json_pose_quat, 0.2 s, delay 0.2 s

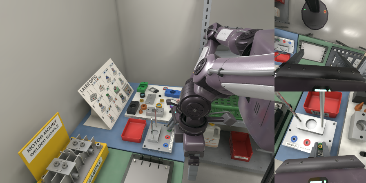R 376 -270 24, 50 8 -86, 17 -98 1, 14. L 322 131 303, 0 0 -100, 0 100 0, 110. Base. Camera 387 491 782, 15 -82 -56, -99 -12 -9
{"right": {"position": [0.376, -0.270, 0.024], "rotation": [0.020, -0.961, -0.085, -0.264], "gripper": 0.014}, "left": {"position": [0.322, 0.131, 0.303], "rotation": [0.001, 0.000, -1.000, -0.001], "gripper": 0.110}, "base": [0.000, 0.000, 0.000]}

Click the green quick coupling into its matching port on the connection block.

{"right": {"position": [0.374, -0.270, 0.014], "rotation": [0.021, -0.962, -0.085, -0.259], "gripper": 0.000}, "left": {"position": [0.323, 0.131, 0.303]}}
